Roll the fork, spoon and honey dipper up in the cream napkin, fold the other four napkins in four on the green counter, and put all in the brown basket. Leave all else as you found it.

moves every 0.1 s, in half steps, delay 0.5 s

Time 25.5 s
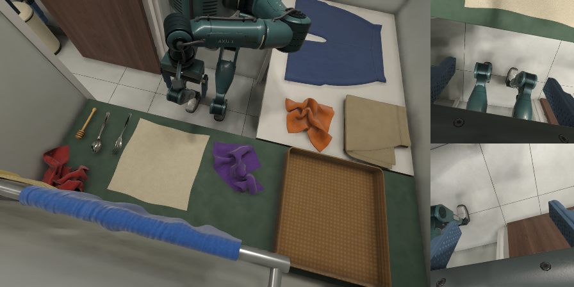C569 R325645433500600501405500530110e397594409 L480638348499600500405499530110e552595365

hold
R500496500 L500496500
R500486500e500486500 L500486500e500486500
R500472500e500472500 L500472500e500472500
R500460500e500462500 L500460500e500462500
R500452500e500456502 L500452500e498456500
R500450500e500454502 L500450500e500454500
R500454500e500456500 L500454500e500456500
R500456500e500456500 L500456500e500456500
R500458500e500456500 L500458500e500456500
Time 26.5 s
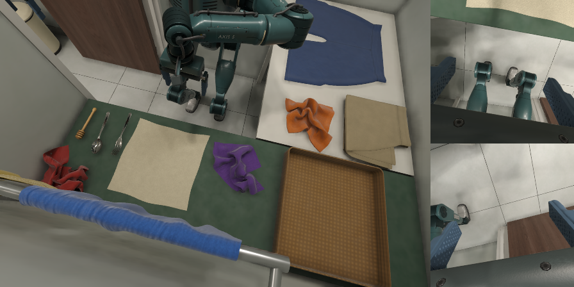C569 R325639433500600501405500530110e397589410 L480632348499600500405499530110e552590365

R500460500e500458500 L500460500e500458500
R500458500e500458500 L500458500e500458500
R500456500e500458500 L500458500e500458500
R500458500e500458500 L500458500e500458500
R500462500e500460500 L500460500e500460500
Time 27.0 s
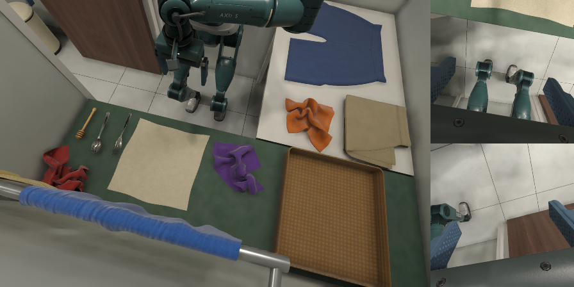C569 R325626433500600501405500530110e397576410 L480619348499600500405499530110e552578365

R500462500e500460500 L500462500e500460500
R500466500e500462498 L500466500e502462500
R500478500e500470498 L500478500e502470498
R500492500
hold
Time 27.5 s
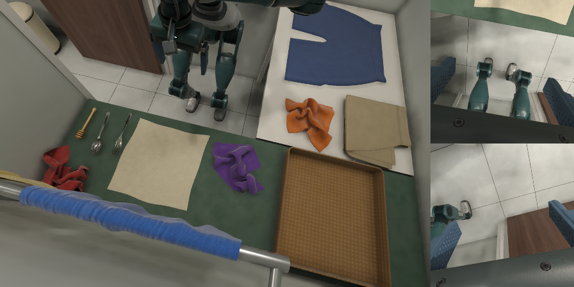C569 R325615433500600501405500530110e397565410 L480608348499600500405499530110e552566365

hold
hold
hold
L500498500
R500500500
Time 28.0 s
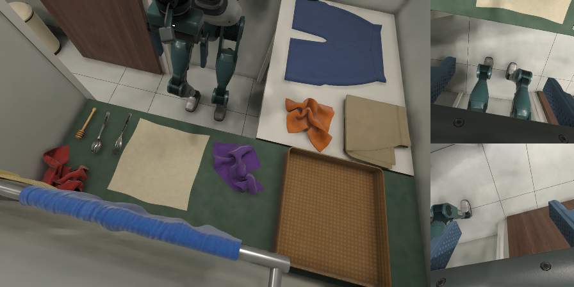C569 R325610433500600501405500530110e397559409 L480603348499600500405500530110e552560365

R500500504
R500502508502498500500
R498502512
R498502514504498500500e496512498
R498502518504496502500e494518496
R498504522506494502500e494518496
R498504526506494500500e492516498
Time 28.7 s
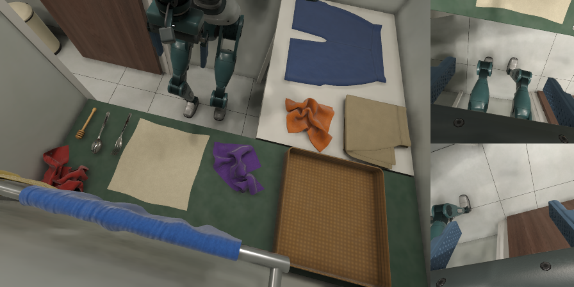C569 R325610433500600501404500530110e397559410 L480603348499600500405499530110e552560365

R498502530508494500500e492518498
R498502532508494502500e492520498
R498502534508492502500e492524498
R498500536510492502500e492526498
R498498540512490502500e488528500
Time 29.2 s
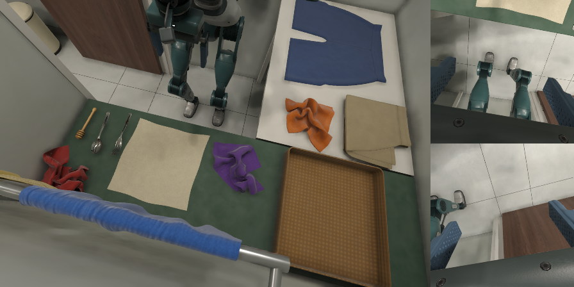C569 R325611438499600505403498526110e395563409 L480603348499600500405499530110e552560365

R498498542512490502500e488532500
R500496544512488502500e484536502
R500492546514486500500e490536500
R500490546516486500500e490532502
R502488548518486502500e488536504
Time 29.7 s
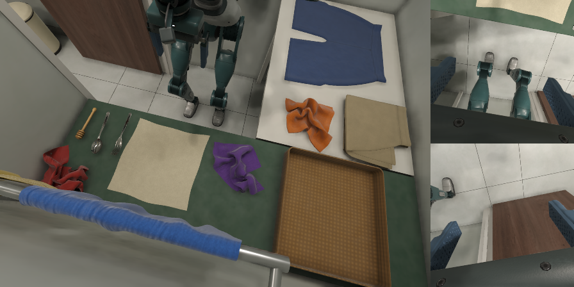C569 R324611447497599513402495518110e393569408 L480603348499600500405499530110e552560365

R502482548518484502500e486542506
R504478546520482500500e484548508
R504476544522480500500e488548508
R506474542522478500500e488546510
R506470540524478500500e486548514
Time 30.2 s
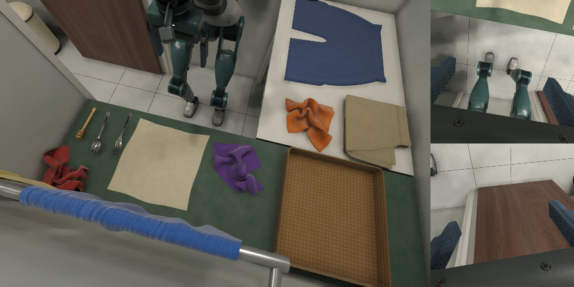C569 R324609460494597525400492505110e390579409 L480603348499600500405499530110e552560365

R508464538528478498500e486548516
R508460534528474496500e488552518
R510458528530472496500e488554522
R510456522534472494500e490554524
R512452516536470492500e490554526
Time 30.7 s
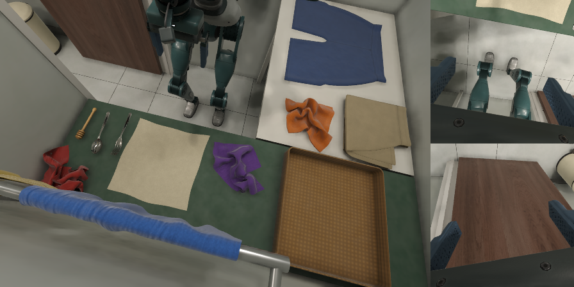C569 R326602472487590542401493485110e386592412 L480603348499600500405499530110e552560365

R512450508538468492500e490554530
R512450502542468490500e490554534
R514452494544468486500e490554538
R516452484546466484500e490550542
R516454474550464480500e494550544
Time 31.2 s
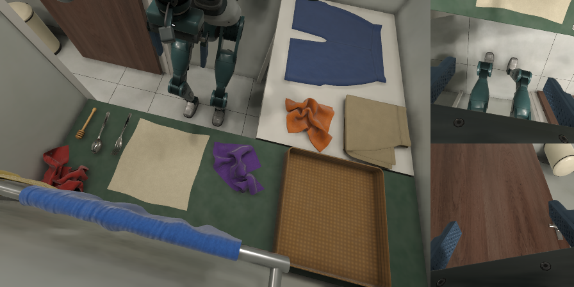C569 R328591480477575562408505460110e383606418 L480603348499600500405499530110e552560365

R516460466554466478500e494550548
R516466458558466475500e494548552
R518470450560466471500e495544554
R519478442566466469500e497542558
R521488434570468467500e499542562
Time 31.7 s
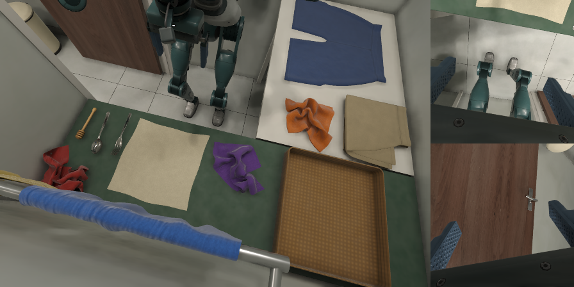C569 R332577477462550578427536442110e381620428 L479603348499600500405499530110e552560365

R519498432574472467500e499538568
R507504440572478475500e501534572
R486502460564488489500e501530576
R462494482552494510500e499522578
R436484501538494530500e501518582
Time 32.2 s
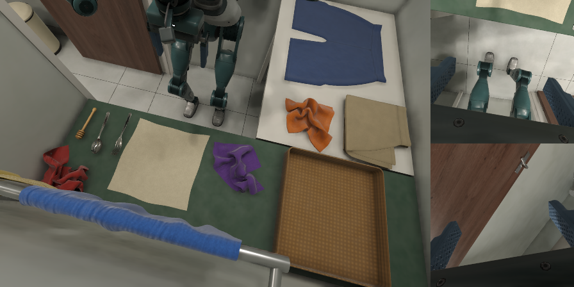C569 R337569464444514582460582459110e379633444 L480603348499600500405499530110e552560365

R418480513528490542500e501510582
R410480519526482544500e501504582
R410480519526474540500e503500578
R418476511526468532500e505496568
R438470499528468522500e506498548
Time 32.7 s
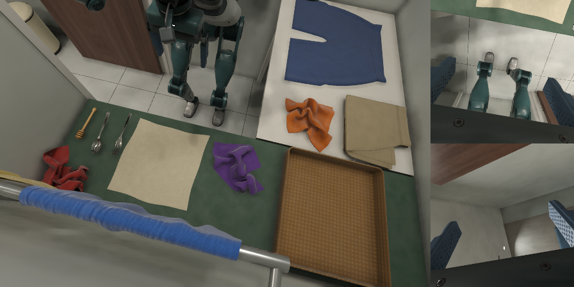C569 R334568452434472570470595509110e379640464 L480603348499600500405499530110e552560365

R460466482534472516500e510504528
R482462468538480512500e514512510
R498464458542486508500e516516496
R510466452546490508500e516518488
R514472450548494508500e518518486
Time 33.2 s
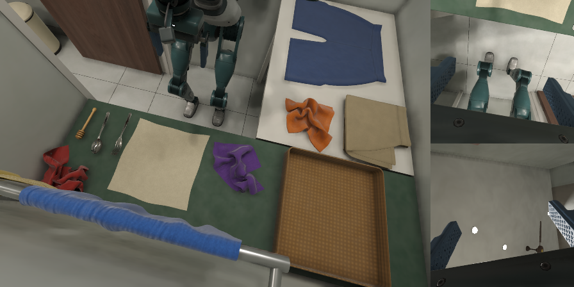C569 R311562455438435544436574520110e380640483 L479603348499600500405499530110e552560365

R514482448550496506500e518518484
R514494448550496504500e518518484
R512506448552498504500e518518484
R510516450552498504500e518516482
R506530454552500500500e518516482
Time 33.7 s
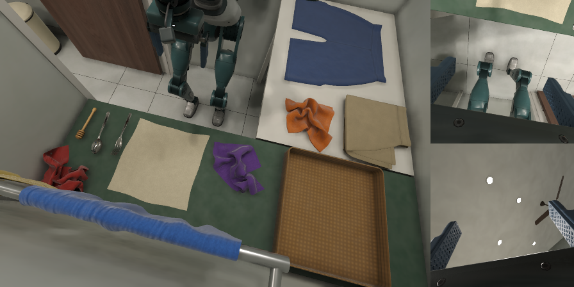C569 R309553445441419506426557536110e384643482 L480603348499600500405499530110e552560365

R502542456554500497500e518516482
R500552462554500495500e518514482
R502564466556500493500e520514480
R500576472556500491500e520514480
R498584480554500487500e520512478
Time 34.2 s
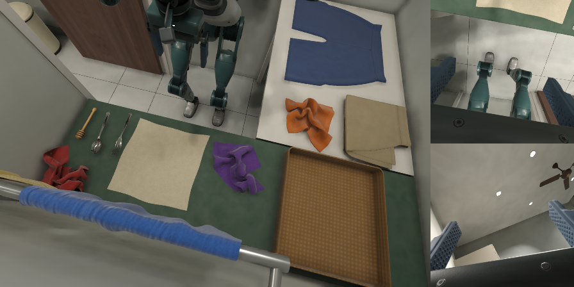C569 R312554431444424467423531556110e389648477 L480603348499600500405499530110e552560365

R500594488554500485500e520512478
R502602496554498481500e520510478
R508612502552496478500e520510478
R514616510552496476500e520510478
R522622518550494474500e520510478
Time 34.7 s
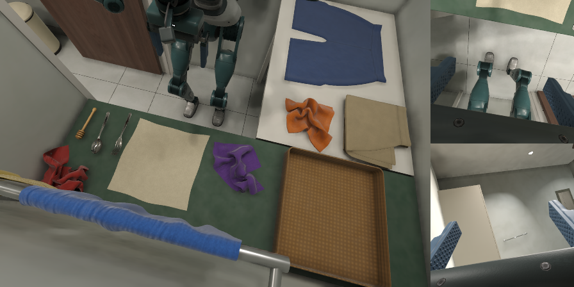C569 R312571422440453435425503566110e394652472 L480603348499600500405499530110e552560365

R532620524548492470500e520508478
R544622528548488466500e518506478
R556614523544486462500e514504478
R568586499540484458500e500498482
R564532455532486462500e476488492
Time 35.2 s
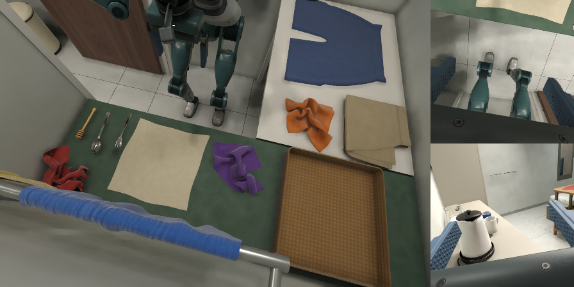C569 R314600424437501422423486562110e400655466 L480603348499600500405499530110e552560365

R549482422522492474500e458478504
R539466412516498484500e452476510
R541470416514500490500e454476510
R545478420514502492500e456474510
R549488428514506492500e458472512
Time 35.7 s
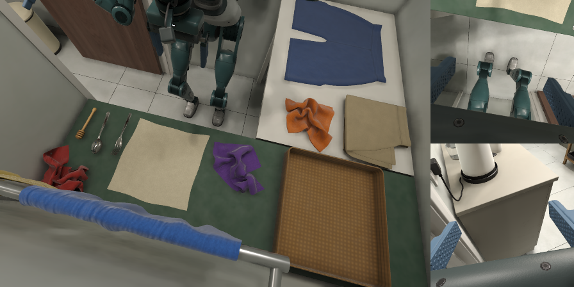C569 R328628427456551426412492547110e402655461 L480603348499600500405499530110e552560365

R551498436516508492500e460472512
R553510446516510494500e462472512
R554518454514510496500e466474514
R552528464514512498500e468474514
R550536474516514500500e468472514
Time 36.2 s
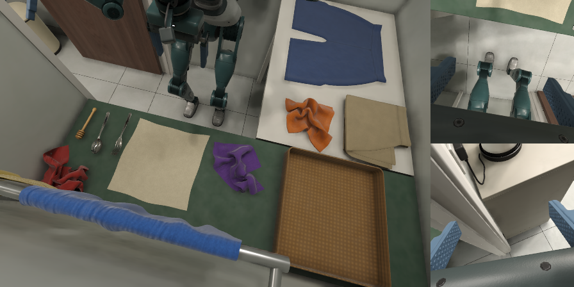C569 R340621405463567435412496547110e390648464 L480603348499600500405499530110e552560365

R546542482514516500500e470472514
R544546492514516502500e472472514
R540552502514518504500e474472516
R534554510512518506500e474470516
R530552514512514506500e472466516
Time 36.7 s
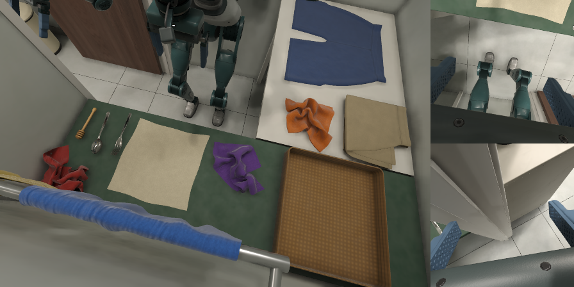C569 R354626392459577451417492556110e380641467 L480603348499600500405499530110e552560365

R524542516514506510500e470460512
R518526514516494514500e466450508
R510510510520480514500e460438508
R500500512524470516500e460426510
R490494518528466516500e462420516
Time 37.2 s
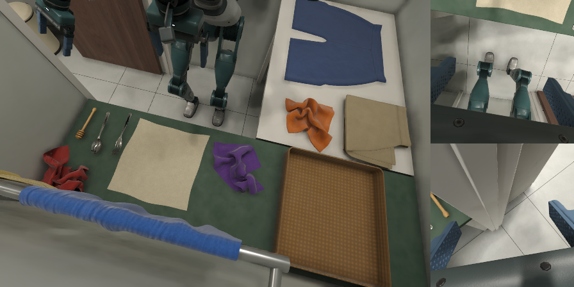C569 R365640392449580469428480567110e373633471 L480603348499600500405499530110e552560365

R482494528532468514500e468418518
R476496538534474510500e474420524
R472500548532480508500e482424532
R471502558532484506500e488428538
R471504566532488502500e494434542
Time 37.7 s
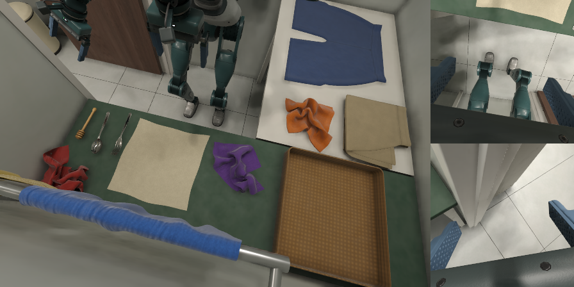C569 R368644396441577475424459551110e363615474 L480603348499600500405499530110e552560365

R469506572530492500500e500438546
R471506576528498496500
R477508582526500494500
R483510584524502490500e512458552
R487510584522504488500e517468556
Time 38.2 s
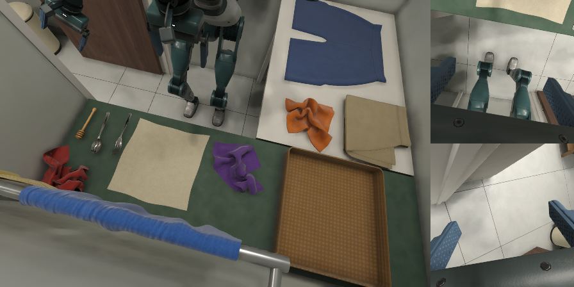C569 R361644409439578487421442518110e358595483 L480603348499600500405499530110e552560365

R493512582518506486500e522474552
R501516582516508484500e524478552
R507518580514510482500e526486552
R513516574510510480500e528486554
R519518570508510480500e530490552
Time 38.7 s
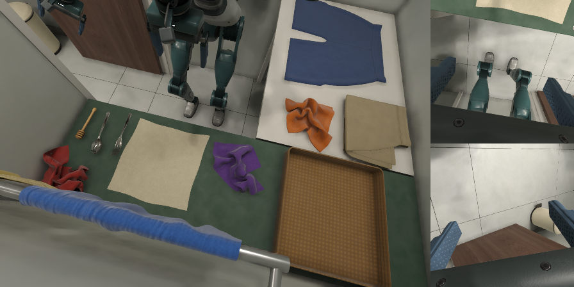C569 R354646431444583506417444502110e361582498 L480603348499600500405499530110e552560365

R525522562506510480500e528496546
R528522552502510478500e530502548
R528520538496508476500e532506548
R526520522490504478500e530510538
R520516502482502482500e530512538
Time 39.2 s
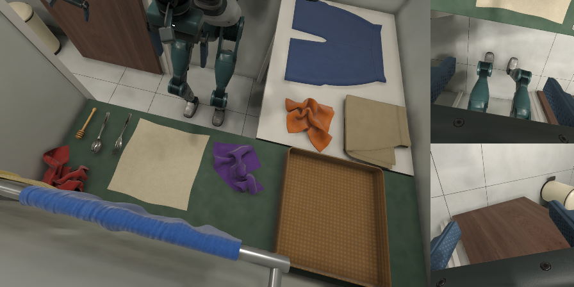C569 R355650452460589521409458503110e369577512 L479603348499600500405499530110e552560365

R514512484476500484500e526514530
R506508470474498488500e520518524
R500504464474496492500e516516520
R496498460472494494500e514514512
R494494460474496496500e512514514
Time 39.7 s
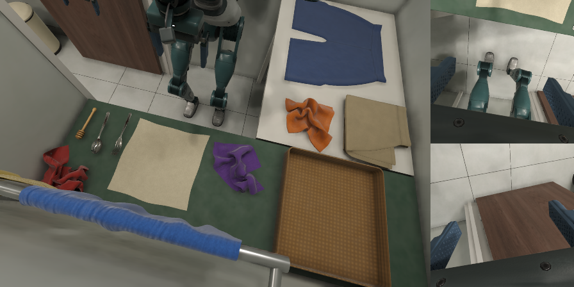C569 R363656463480596519403478510110e377579524 L480603348499600500405499530110e552560365

R490492462476496498500e510514512
R490492464478496500500e508514510
R490490468480496500500e508514508
R490490472480496500500
R492490476484498500500
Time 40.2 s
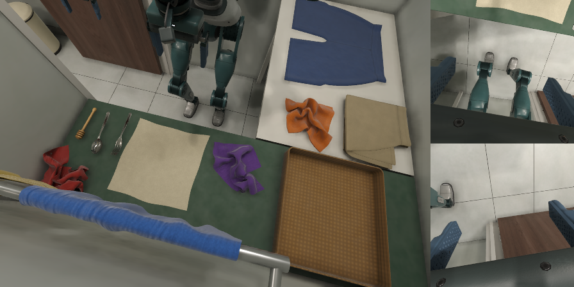C569 R363657454489599495401489511110e381583529 L480603348499600500405499530110e552560365

R492490478486498502500
R492490480488498502500
R494492484490498502500
R496494488492500502500
R496496492494500500500
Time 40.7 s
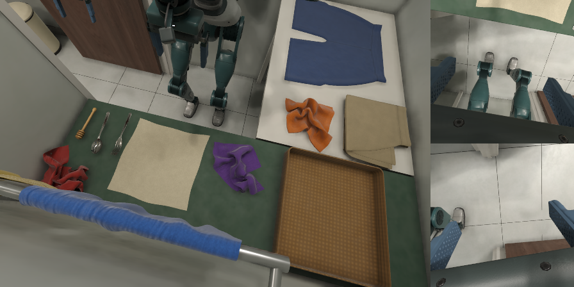C569 R361655445490596475401492510110e383586530 L480603348499600500405499530110e552560365

R498498496496500500500
hold
hold
R512500486500498500495e492508492
R528502472500498500485
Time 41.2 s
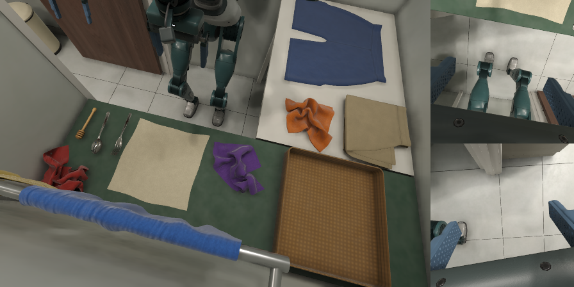C569 R359652441489593466401491509110e384587531 L480603348499600500405499530110e552560365

R544506456500500498500
R553508444500500498487
R557506437498500498500e452506446
R559506439498500498490e451506438
R559506439e449504428
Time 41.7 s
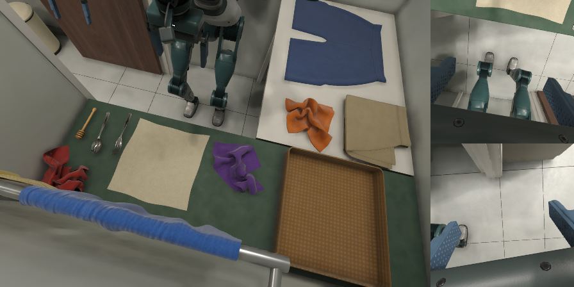C569 R361652438489593464401492509103e382588529 L479603348499600500405499530110e552560365

R557506437500500498490
R559508437
R559508439500498498489
R559506439
R557506439498500498489
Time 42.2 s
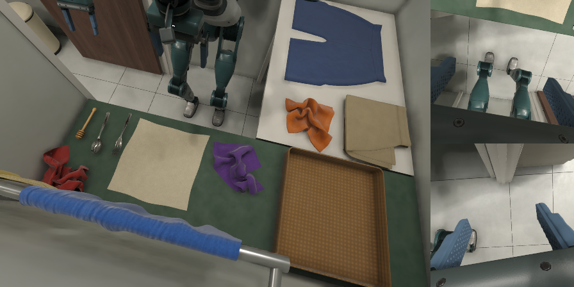C569 R375654423490593464401493509076e369589514 L480603348499600500405499530110e552560365

R557506437
R557506437498500498492
R551506446500500498500e495492400
R546506454500500498497
R534504466
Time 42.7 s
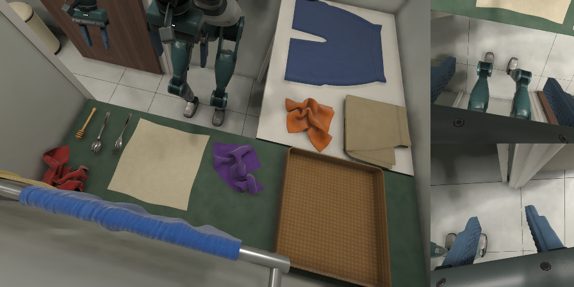C569 R391656406491593464401494508052e358587486 L480603348499600500405499530110e552560365

R524502476
R512500488
hold
hold
hold
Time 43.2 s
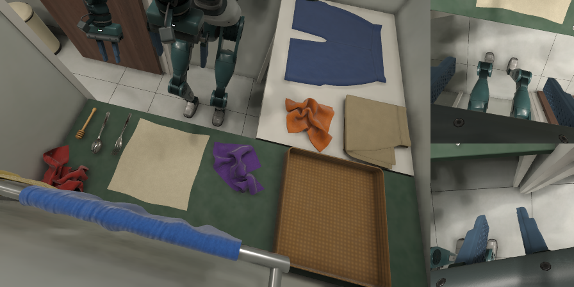C569 R406658392493593463400496508037e358586461 L480603348499600500405499530110e552560365

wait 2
R500500500e500524510
Re498536514
Re500540514
Re500538514
Re502536512
